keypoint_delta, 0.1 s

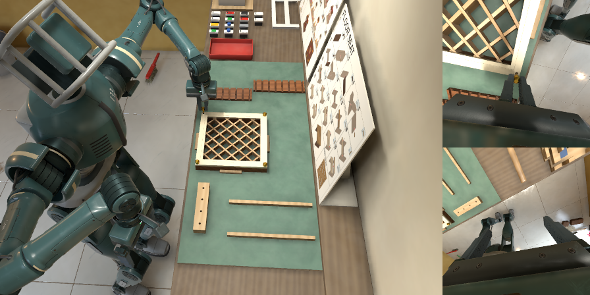R -209 869 408, 0 100 0, -30 0 -95, 110. L -94 1125 1081, 0 100 1, -100 0 7, 13. Base. Camera 2057, -2 79 62, 100 2 0

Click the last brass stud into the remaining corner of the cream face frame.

R500500500 L500505499512500499487500501
